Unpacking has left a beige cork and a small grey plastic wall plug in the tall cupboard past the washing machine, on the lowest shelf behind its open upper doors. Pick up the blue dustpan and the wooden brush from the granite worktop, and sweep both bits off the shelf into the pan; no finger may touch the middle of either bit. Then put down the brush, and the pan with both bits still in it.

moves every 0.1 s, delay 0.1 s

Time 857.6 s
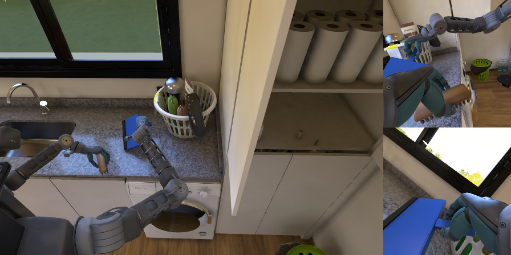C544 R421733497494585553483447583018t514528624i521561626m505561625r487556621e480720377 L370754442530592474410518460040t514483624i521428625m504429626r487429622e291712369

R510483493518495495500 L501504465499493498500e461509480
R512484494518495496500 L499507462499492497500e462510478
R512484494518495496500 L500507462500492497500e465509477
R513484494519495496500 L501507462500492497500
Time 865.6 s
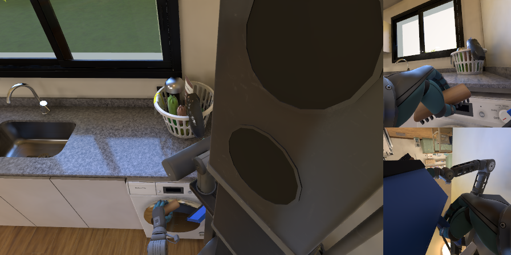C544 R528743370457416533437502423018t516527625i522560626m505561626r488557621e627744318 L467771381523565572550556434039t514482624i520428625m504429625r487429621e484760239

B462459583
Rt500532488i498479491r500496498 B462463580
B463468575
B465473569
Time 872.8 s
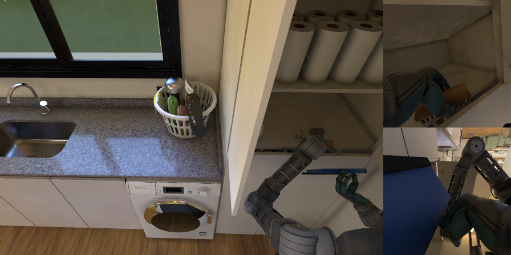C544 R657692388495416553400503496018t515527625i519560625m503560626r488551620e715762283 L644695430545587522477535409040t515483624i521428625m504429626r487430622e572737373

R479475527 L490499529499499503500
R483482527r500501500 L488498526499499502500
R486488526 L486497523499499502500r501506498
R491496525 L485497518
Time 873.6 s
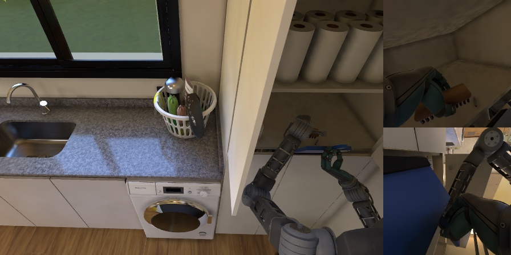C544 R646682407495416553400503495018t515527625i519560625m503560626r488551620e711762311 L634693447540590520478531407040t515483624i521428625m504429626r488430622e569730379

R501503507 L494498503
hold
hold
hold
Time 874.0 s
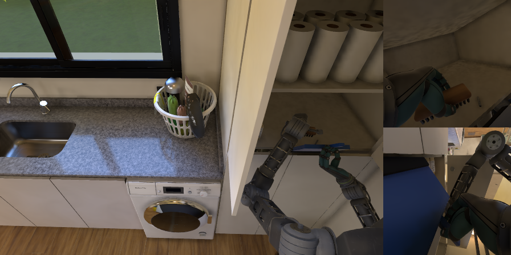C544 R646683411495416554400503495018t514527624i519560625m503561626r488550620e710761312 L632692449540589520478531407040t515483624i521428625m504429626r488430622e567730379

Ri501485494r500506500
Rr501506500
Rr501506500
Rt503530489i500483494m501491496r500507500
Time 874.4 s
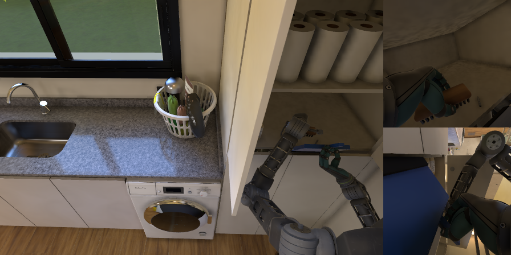C544 R646683411495416554400503495018t514528624i521561626m503562626r489555620e710761312 L632692449540589520478531407040t515483624i521428625m504429626r488430622e567730379

Rm501490496r499508501
Rr499508501
Rr499509501
hold
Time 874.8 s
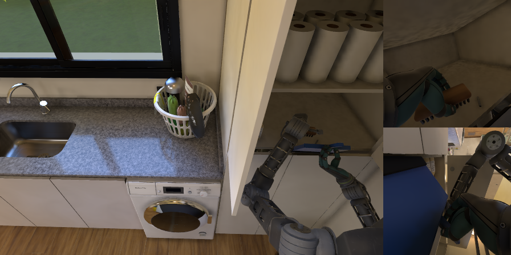C544 R646683410494416554400503495018t514528624i522561626m504562626r488563621e710761312 L632692449540589520478531407040t515483624i521428625m504429626r488430622e567730379

hold
R500500500
R500501499500499500500
R501503497499498499500 L500500501
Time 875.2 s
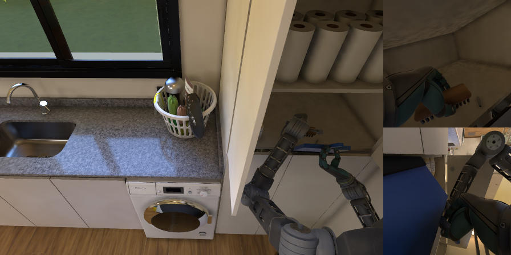C544 R646683410494416554400503495018t513528624i522561626m504562626r487570621e710761312 L632692449540589520478531407040t515483624i521428625m504429626r488430622e567730379

R501505495 L501500502
R501507492499498499500 L505500506499499501500
R500509489499498499500 L509500510499498501500
R500512485498499499500 L514501516498497501500
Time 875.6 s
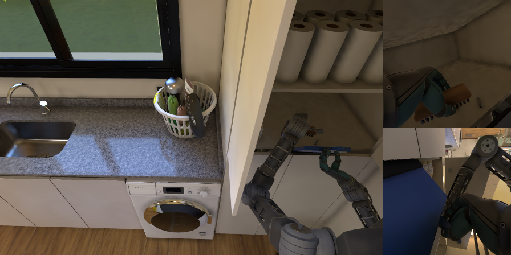C544 R646686408492417555400505492018t513528624i522561626m504562626r487570621e712762311 L633693450539590520479530407040t515483624i521428625m504429626r488430622e568729379

R500515482497500500500 L518502521498496500500
R500518479497500500500 L522504525497496500500
R500521478496500500500 L523505528497495500500
R500524480496500500500 L525506529497495501500e512480512
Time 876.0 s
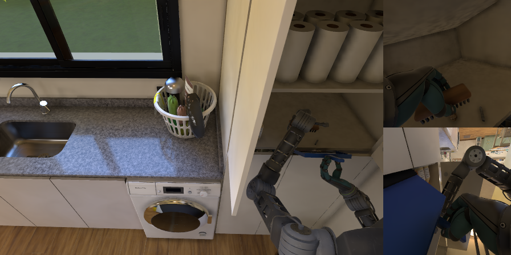C544 R646692401491419557400505491018t513528624i522561626m504562626r487570621e714763302 L640694459538591518483526405040t515483624i521428625m504429626r488430622e574725383

R499525481496500500500 L525508528497495501500e504474514
R499527485496500500500e501499472 L521509527498495501500e501475512
R499527488496500500500e506498477 L518509523498495500500e502479509
R500528492496500500500 L514511516e499486506
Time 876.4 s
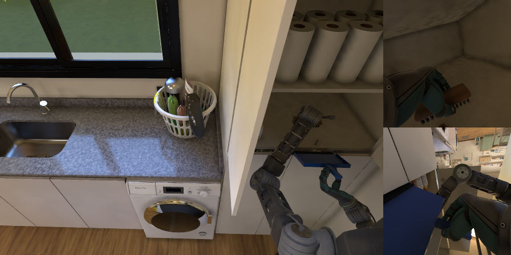C544 R646702394491422562400504491018t512529624i522561626m503562626r487570621e714763289 L649697470535592517490522403040t515483624i521428625m504429626r488430622e578716388

R500527496496499500500 L508514510499498500500e498495502
R500525500496500500500 L503518504
R500522502497500500500 L502520501
R501519504497500500500 L501520499
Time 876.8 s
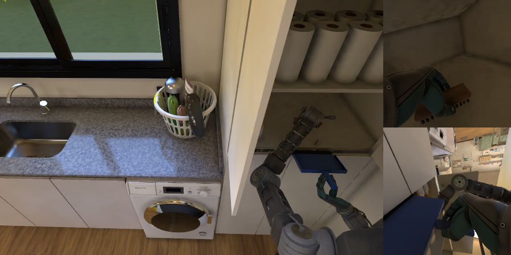C544 R646714393491425566400504491018t512529624i522561626m503563626r487570621e713762282 L652705474535592517492521402040t515483624i521428625m504429626r488430622e578714389

R500516504497500500500e504499501 L500517500
R500511504e507499503 L500512500
R500507503498500499500e508499504 L500507500
Re505500502 L500503500
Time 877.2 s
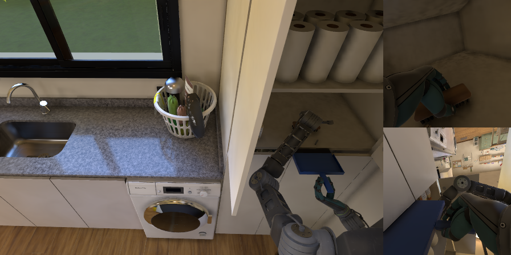C544 R646719394492427567400503491018t512529624i522561626m503562626r487570621e714762282 L653710474535592517492521402040t515483624i521428625m504429626r488430622e577717387

hold
R500500500
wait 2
Rr499494501
Rr500488496
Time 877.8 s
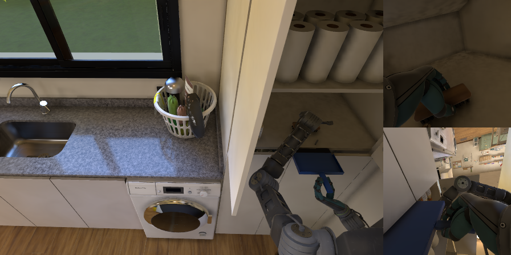C544 R646719394491427568400504491018t512529624i522561626m503562626r487570621e715762282 L652710474535592517492521402040t515483624i521428625m504429626r488430622e577717387

Rr500488496
Rr501488495
Ri499485495r501489495
Rr502489495
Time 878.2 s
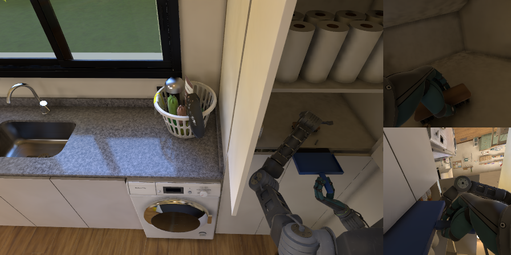C544 R646719394491427568400504491018t512529624i522561626m503562626r487558618e715762282 L653710474535592517492521402040t515483624i521428625m504429626r488430622e577717387

Rr502489494
hold
hold
R500497501499501500500 L500500500
R500496502498502500500 L499501499500500499500
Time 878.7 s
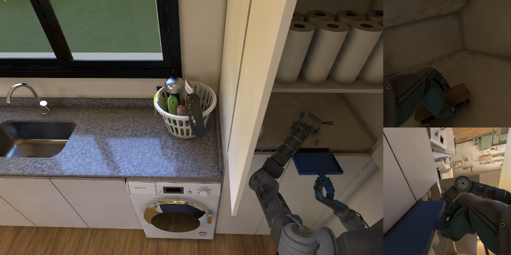C544 R646719394491428568400504491018t513528624i523561626m504562626r487556617e715762282 L652710474535592517492521402040t515483624i521428625m504429626r488430622e577717387

R500495502497502500500 L499502499
R500496503497502500500 L500502499
R501497504 L501501499
R501498504 L500501499500500499500
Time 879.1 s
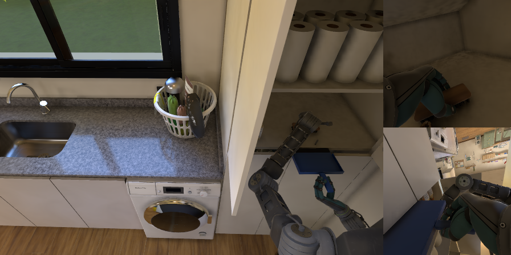C544 R646718394494430571400503494018t513528624i523561626m504562626r488555617e715762281 L652711473536592517492521402040t515483624i521428625m504429626r488430622e576718387

hold
hold
hold
hold
hold
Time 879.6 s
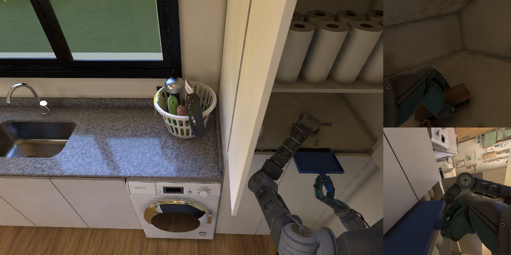C544 R646718395494431572400503495018t513528624i523561626m504562626r488555617e714762282 L652712473537592517493521402040t515483624i521428625m504429626r488430622e576719386

L500501501
L500502500
L500503500
L500503500
R500500501500500500500 L500499500
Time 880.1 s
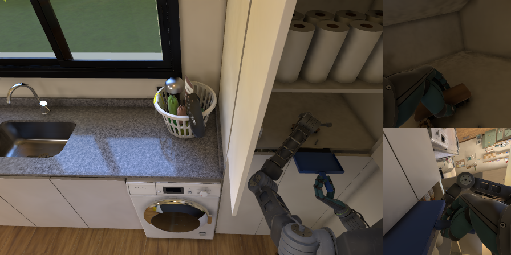C544 R646718395494431572400503495018t513528624i523561626m504562626r488555617e714762282 L652712473537591517493521403040t515482624i521428625m504429626r488430622e576719386

L500499500
hold
Li499519495r501505499
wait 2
L500499497
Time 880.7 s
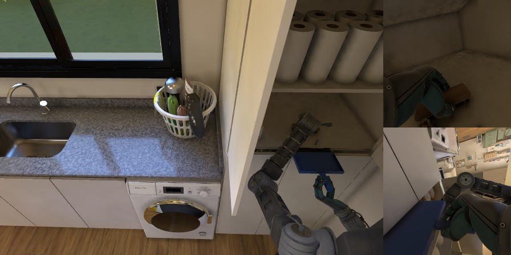C544 R646718395495431572400503495018t513528624i523561626m504562626r488554617e714762281 L652712473537592517493521402039t515482624i521428625m504429626r488430622e576719386

L500499493
L499499489
L500500486
L500499481
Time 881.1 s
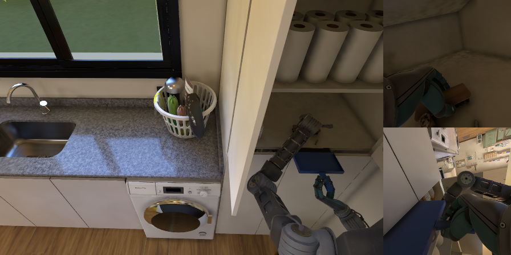C544 R646718395495431572400503495018t513528624i523561626m504562626r488554617e714762281 L652712469537592517493521402039t515482624i521428625m504429626r488430622e575720386

L499499478
L499500475
R500499501 L499500474
L500500473
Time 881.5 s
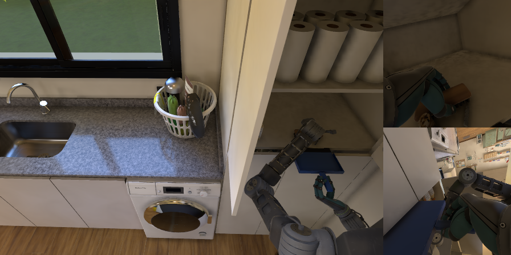C544 R646718395495431572400503495018t513528624i523561626m504562626r488554617e714762281 L652712460537591517493521403039t515482624i521428625m504429626r488430622e572724383

L499499472
L499500472
L499499472
L500500472
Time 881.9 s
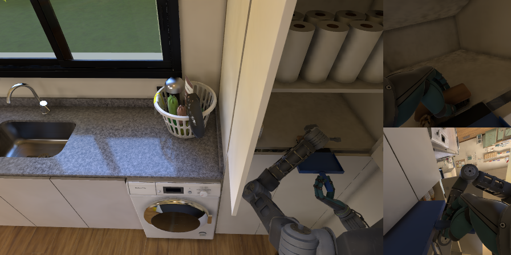C544 R646718395495431572400503495018t513528624i523561626m504562626r488555617e714762281 L652712449537591517493521403039t515482624i521428625m504429626r488430622e569728381

L500500473
L499501475e494504496
L499500478
L499500481
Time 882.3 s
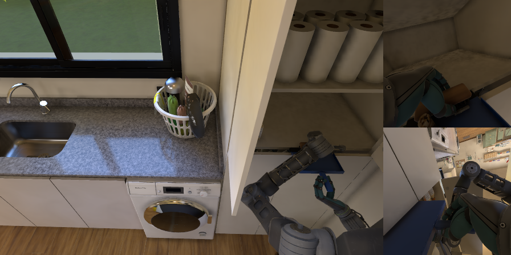C544 R646718395495431572400503495018t513528624i523561626m504562626r488554617e714762281 L652712438536592517493521403039t515482624i521428625m504429626r488430622e567731378

L500500485
L500500489
L500499493
hold
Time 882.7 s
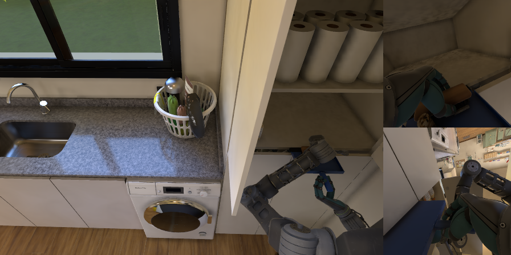C544 R646718395495431572400503495018t513528624i523561626m504562626r488554617e714762281 L652712432536592517493521403039t515482624i521428625m504429626r488430622e566732377

hold
L500500500
hold
hold
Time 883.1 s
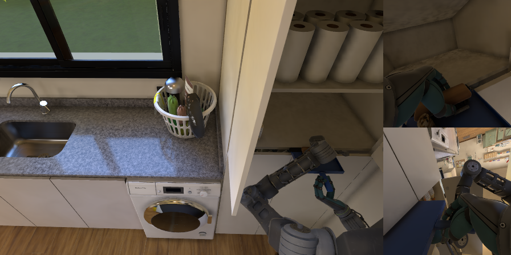C544 R646718395495431572400503495018t513528624i523561626m504562626r488554617e714762281 L652712431536592517493521403039t515482624i521428625m504429626r488430622e566732377

L501497504
R500500500 L501493507
R501500499502499499500 L502486510
R501501498504499499500 L504480512
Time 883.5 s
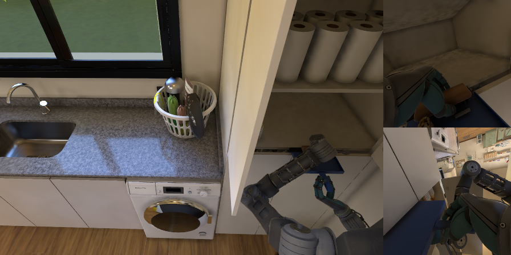C544 R646718395495431572400503495018t513528624i523561626m504562626r488554617e714762281 L652710433536592517492521402039t515482624i521428625m504429626r488430622e568731378

R500499498506499499500 L507476514
R499497499506499499500 L510475515
R498493501505499499500 L512477515
R498492502504499500500 L513479514
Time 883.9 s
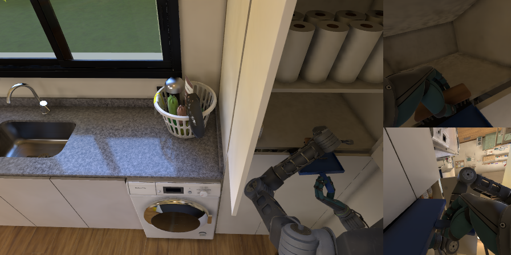C544 R646717394493426567400504495018t514528624i523561626m503562626r488554616e713762281 L655701439536592517492521402039t515482624i521428625m504429626r488430622e572726382

R498492502503500500500 L511484510
R498495501502500500500 L507490507
R499497500 L503496503
R500499500501500500500
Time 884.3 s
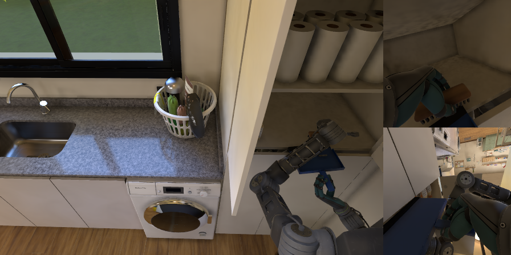C544 R645715394493424565400505495018t514528624i523561626m503561626r488552615e713763283 L659696443536592517492521402039t515482624i521428625m504429626r488430622e578720386

R500499500501500500500
L500500500
hold
Re506499503
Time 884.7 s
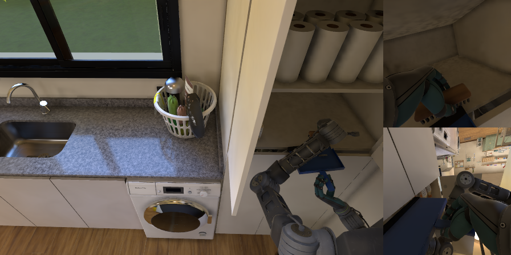C544 R645715394493424564400505495018t514528624i523561626m503561626r488552615e713763284 L659696443537592517493521402039t515482624i521428625m504429626r488430622e578720386

Re518498509
Re528496515
R501500501e530495517
Re527494517
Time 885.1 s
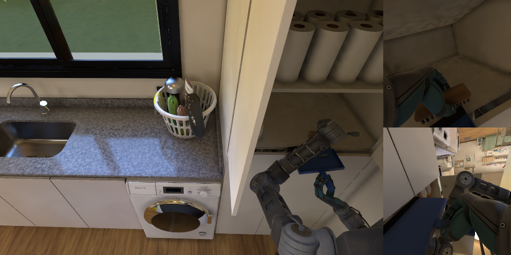C544 R645714394493424564400504494018t514528624i523561626m503561626r488551615e719762287 L659696443537592517493521402039t515482624i521428625m504429626r488430622e578720386

R500500500501500500500e525494516
R502499501
hold
R500500500500500500500
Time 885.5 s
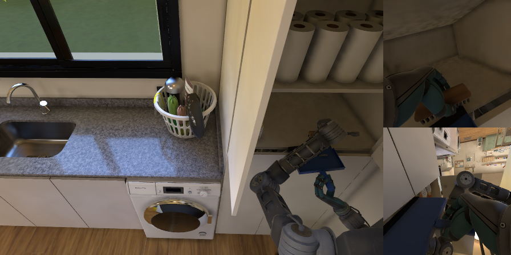C544 R645715394493424564400504495018t514528624i523561626m503561626r488551615e723761289 L659696443537592517493521402039t515482624i521428625m504429626r488430622e578720386

hold
Lt501467491r500505499
L500500501
R500499502501500501500 L500499506500499500500
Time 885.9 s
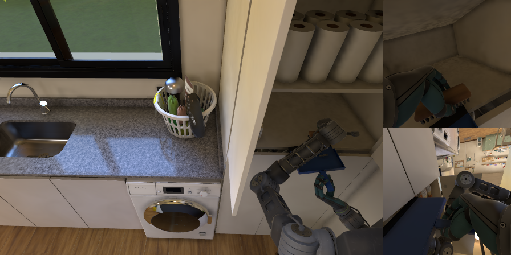C544 R645715394493424565400504494017t513529624i524561626m503560626r488550614e723761289 L659696443537592517493521402040t515483624i521428625m504429626r488430622e578720386

R500499504501500502500r501496497 L499498514500497500500
R500499506501501504500i498490497r501494496 L498497526500495500500e501488506
R499499508501501506500r501493496 L497497536499493500500e497480509
R498499510501501507500t505528490i498489497r500493496 L496497543499492499500e500477510
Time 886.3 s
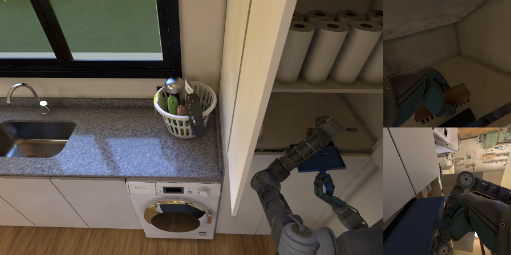C544 R645715396498423564400499495015t513531624i524563627m503559625r489548613e718762289 L658695452535592518499520402040t515483624i521428625m504429626r488430622e578715388

R499498512501501506500t504526490i498486496m501494497 L495499545499491499500e505480508
R501499514501501505500 L494504544500491499500e505484506
R503499516501500503500 L493509543500491500500e501482506
R503499519 L491514543500492500500e500486504
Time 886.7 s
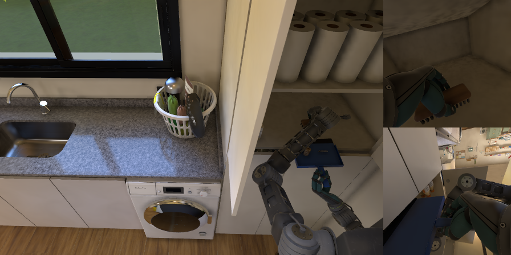C544 R646714401504423563400492496014t514532624i525564627m504559625r488544611e713763291 L656696468534592521509519402040t515483624i521428625m504429626r488430622e580709391

R503499522 L489517543500492499500e505489504
R504500525 L490519541500492499500
R506501529 L491519540500492500500
R507502535499499500500 L492520537500492500500
